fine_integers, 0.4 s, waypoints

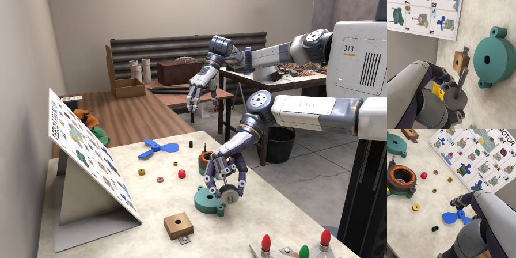R 528 -284 161, 0 0 -100, 94 34 1, 96, tips 16 -11 123, 24 104 125, 6 105 126, -10 40 66, -22 39 60. L 658 115 82, 21 58 -79, -94 33 -1, 36, tips 15 -21 124, 24 -72 125, 6 -72 125, -10 -42 57, -22 -42 52. Base. Camera 942 578 462, -36 -85 -38, -92 40 -2
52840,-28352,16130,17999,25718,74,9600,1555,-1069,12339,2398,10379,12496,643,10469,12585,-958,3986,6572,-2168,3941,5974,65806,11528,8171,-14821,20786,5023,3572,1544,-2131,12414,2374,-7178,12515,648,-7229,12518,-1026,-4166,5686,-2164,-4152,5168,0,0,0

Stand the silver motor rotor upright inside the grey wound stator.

52843,-28312,16173,17997,25715,75,9600,1557,-1094,12393,2398,10315,12479,629,10533,12575,-960,3978,6567,-2133,3946,5898,66008,10462,9233,-16360,22982,3082,2112,1770,-5522,11213,2161,-5375,12011,572,-5423,11891,-1053,-4191,5668,-2159,-4143,5074,7,-2,0
